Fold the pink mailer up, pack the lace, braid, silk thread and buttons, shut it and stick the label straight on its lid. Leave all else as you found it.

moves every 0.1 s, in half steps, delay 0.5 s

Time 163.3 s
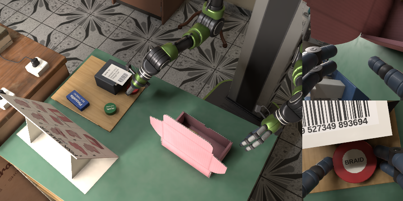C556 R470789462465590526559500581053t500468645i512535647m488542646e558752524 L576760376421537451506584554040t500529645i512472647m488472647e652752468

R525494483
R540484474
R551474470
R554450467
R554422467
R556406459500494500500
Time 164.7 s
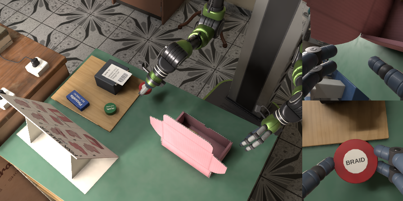C556 R486773449462590524553500585049t500470645i512535647m488536646e559752520 L575760376421537451506584554040t500529645i512472647m488472647e652752468

R565494424503450499500
R564494426503452499500
R566494427501452498500
R566494427501452498500
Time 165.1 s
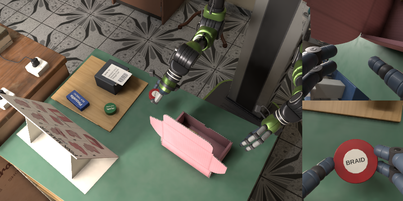C556 R497769437458589515530498595049t500470645i512535647m488536646e559752518 L576760376421537451506584554040t500529645i512472647m488472647e652752468

R566494427501450498500
R566494427503450499500
R564494426503452499500
R563504430503454499500
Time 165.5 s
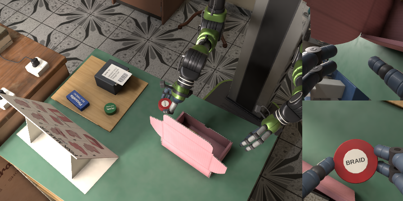C556 R507769424455589505503496600049t500470645i512535647m488536646e560751514 L576760376421537451506584554040t500529645i512472647m488472647e652752468

R558520434503456499500
R545528450501466498500
R527520468
R512510488498490499500
